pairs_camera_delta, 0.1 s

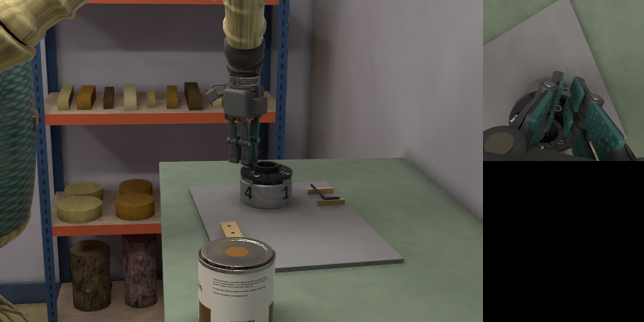R 4 -14 1513, -1 96 29, 54 -24 81, 12. Base. Camera 517, 2 -96 -29

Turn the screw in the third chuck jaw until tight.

position x=-4 y=+4 z=-9 rotation rx=+0.0 ry=-25.4 rz=-7.5 | base forward=+0 left=+0 turn_left=+0.0
